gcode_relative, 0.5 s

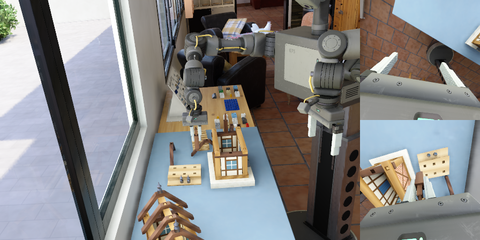R 556 -198 225, 1 0 -100, 87 -49 0, 19. L 441 400 433, 0 0 -100, -26 -97 0, 110. Base. Camera 1201 1052 978, -38 -82 -42, -89 45 -10

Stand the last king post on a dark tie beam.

T1 G91 G1 X-63.4 Y63.6 Z48.5 A0.0 B0.1 C0.5 S0.0
